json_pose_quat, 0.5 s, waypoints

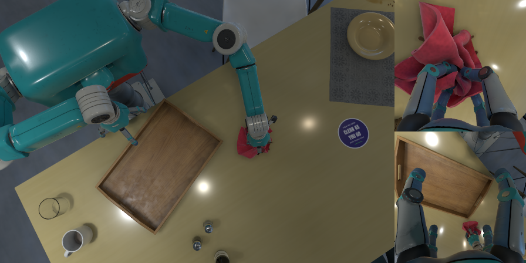R 354 32 331, 0 0 -100, 0 100 0, 126, tips 0 -73 123, 72 0 123, 0 72 123, -72 0 123. L 634 420 32, 34 7 -94, 49 84 24, 10, tips 0 10 122, 16 0 121, 0 -14 122, -14 0 122. Camera 603 154 1106, -14 7 -99, 52 85 -1
{"right": {"position": [0.354, 0.032, 0.331], "rotation": [0.001, -0.001, -1.000, -0.001], "gripper": 0.126, "thumb": [0.000, -0.073, 0.123], "index": [0.072, 0.000, 0.123], "middle": [0.000, 0.072, 0.123], "ring": [-0.072, 0.000, 0.123]}, "left": {"position": [0.634, 0.420, 0.032], "rotation": [0.155, 0.271, 0.947, 0.081], "gripper": 0.010, "thumb": [0.000, 0.010, 0.122], "index": [0.016, 0.000, 0.121], "middle": [0.000, -0.014, 0.122], "ring": [-0.014, 0.000, 0.122]}}

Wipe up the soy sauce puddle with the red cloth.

{"left": {"position": [0.648, 0.424, 0.023], "rotation": [0.158, 0.272, 0.946, 0.083], "gripper": 0.000, "thumb": [0.000, -0.014, 0.103], "index": [-0.016, 0.000, 0.096], "middle": [0.000, 0.021, 0.094], "ring": [0.022, 0.000, 0.092]}}
